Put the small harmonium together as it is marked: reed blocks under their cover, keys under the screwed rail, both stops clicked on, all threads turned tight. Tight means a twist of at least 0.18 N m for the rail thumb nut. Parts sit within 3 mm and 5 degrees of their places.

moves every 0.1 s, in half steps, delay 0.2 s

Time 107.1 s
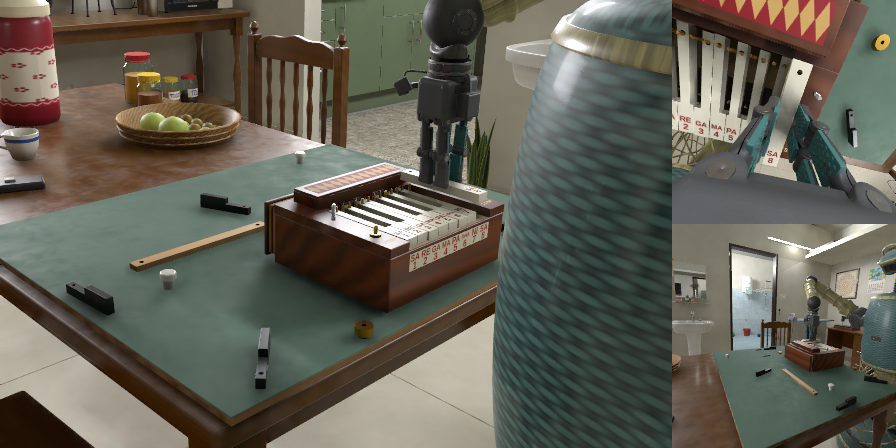C521 R541590536501600500568499573021e649483558

R500506500
R500506500
hold
R498504499
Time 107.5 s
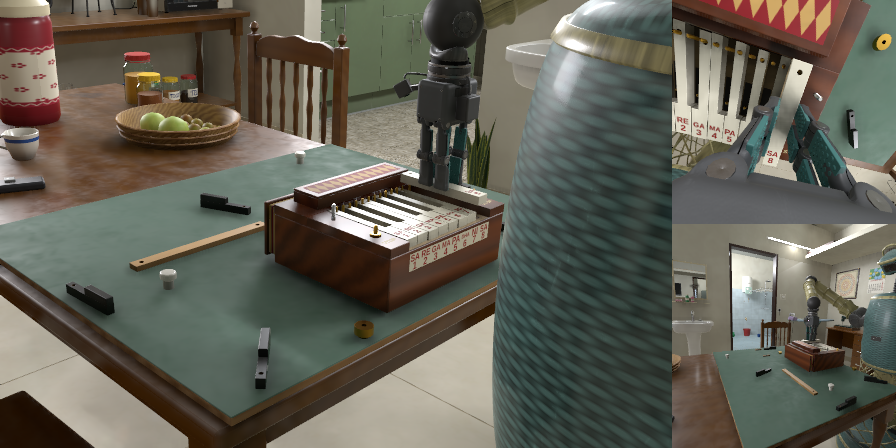C521 R541591536501600500568499573021e648483558

R498506499
R500508500
R500508500
R500506500
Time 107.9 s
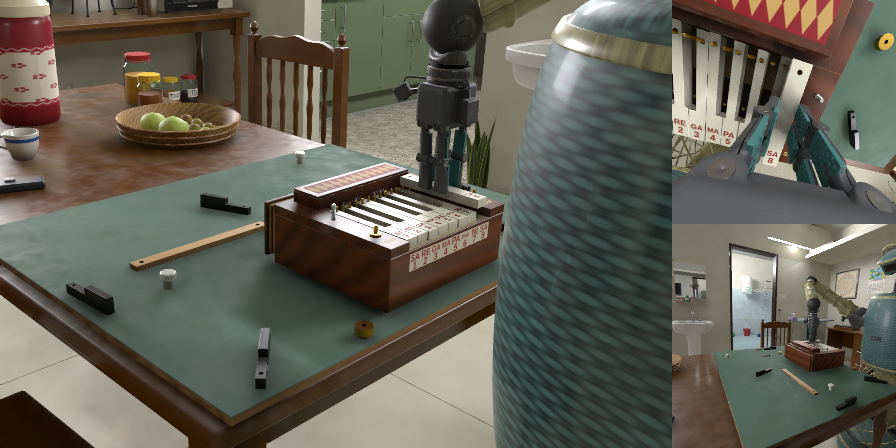C521 R541592536501600500568499573021e648483558

R499508497
R499508497
R498508499
R500508500
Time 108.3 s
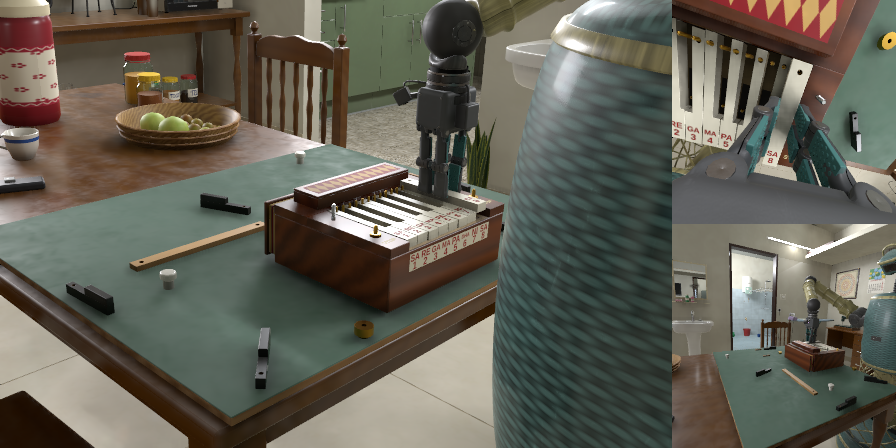C521 R541594536501600500568499573021e647484559

hold
R501502498500502500510
R499500497500502500505
R498498499500500500500
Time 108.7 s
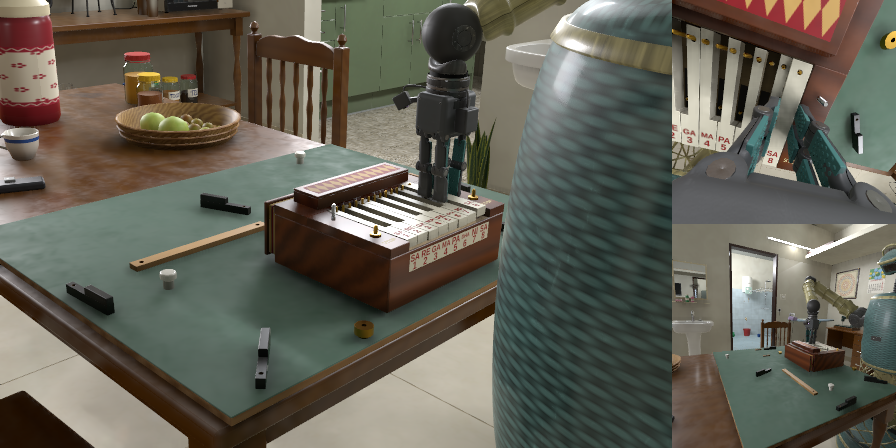C521 R541595536501600500569499573021e646484559

hold
hold
hold
R500488500
R498474496500498500500
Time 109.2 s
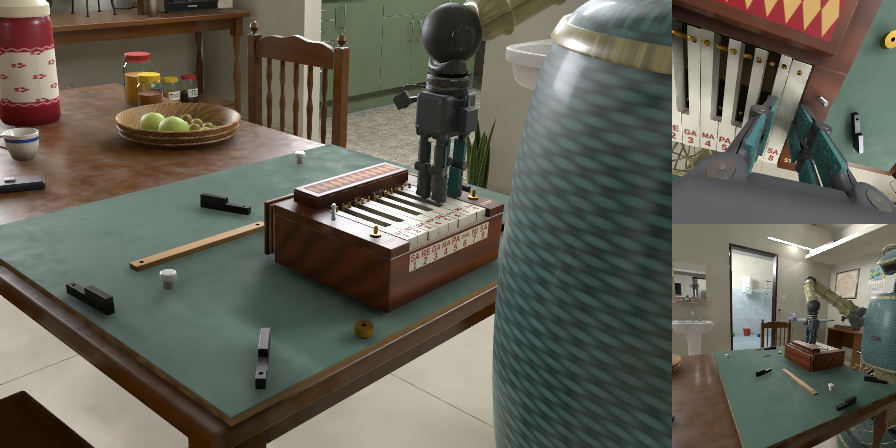C521 R541595536501600500569500573027e646484559

R485460479500492500500
R469454459500484500507
R451470435500468500500
R439490418500452500500
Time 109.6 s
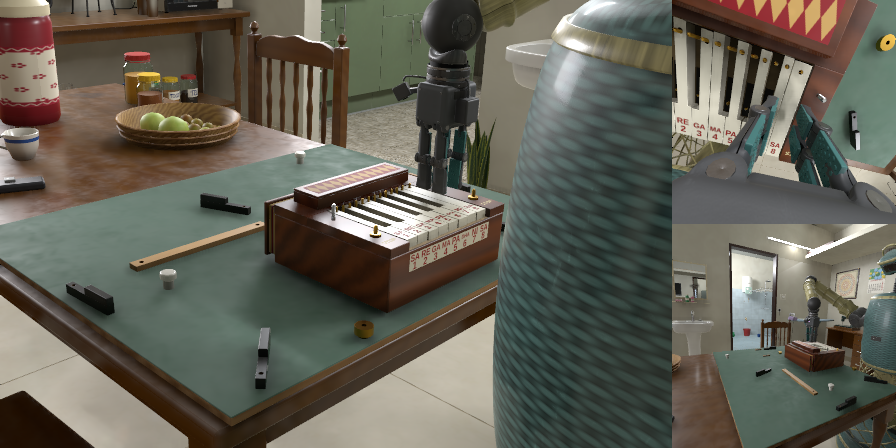C521 R540590534501600500567500574027e646482558

R434502410500438500500
R431504408500428500500
R432504406500424500500
R433504407498424499500
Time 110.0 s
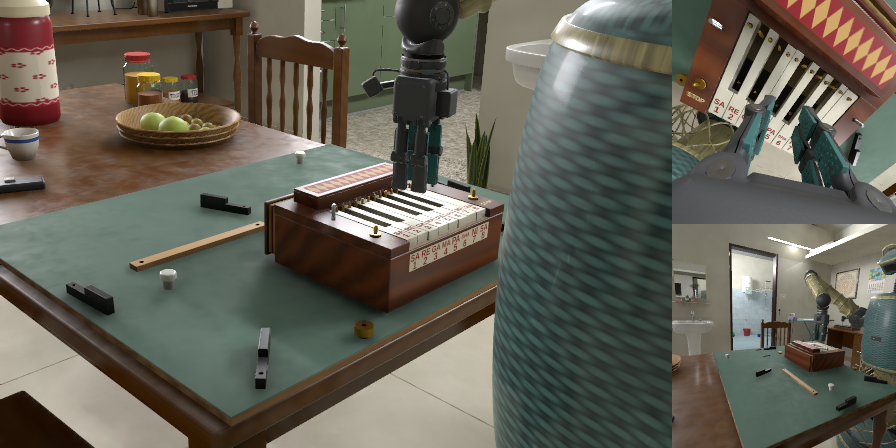C521 R528586519501600501539499592034e628474556

R433504407497424501500
R431504408497424501500
R431504408497424501500
R432504406497424501500
